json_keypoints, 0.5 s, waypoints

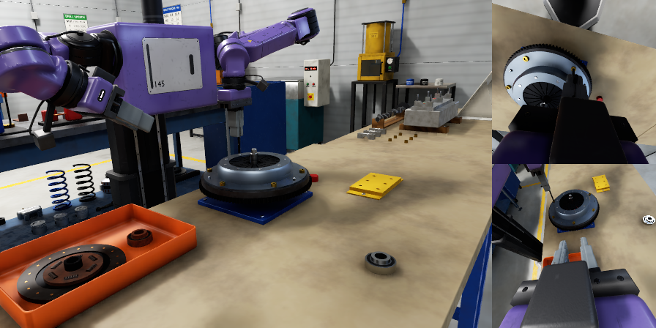R 426 -321 264, -4 85 -53, 100 5 0, 26. L 293 70 164, -1 0 -100, -7 100 0, 5. Base. Camera 994 -668 361, -65 71 -28, 75 66 -5
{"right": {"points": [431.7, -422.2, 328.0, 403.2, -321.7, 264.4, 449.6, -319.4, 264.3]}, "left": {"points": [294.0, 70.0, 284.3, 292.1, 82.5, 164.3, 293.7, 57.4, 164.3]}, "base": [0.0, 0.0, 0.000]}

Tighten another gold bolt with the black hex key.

{"right": {"points": [431.9, -422.3, 327.8, 403.4, -321.8, 264.3, 449.8, -319.5, 264.2]}, "left": {"points": [293.8, 71.8, 284.3, 295.5, 81.8, 164.3, 290.0, 62.5, 164.3]}, "base": [-0.1, 0.0, 0.000]}
